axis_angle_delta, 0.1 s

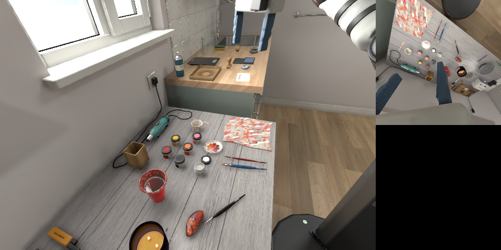R 278 -363 1220, 4 -1 -100, -6 100 -2, 96. Camera 632 22 1345, -25 -76 -60, -92 38 -9

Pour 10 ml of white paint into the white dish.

position: 3.3 -1.0 -1.9; rotation: -0.18 -0.64 0.74 5.4
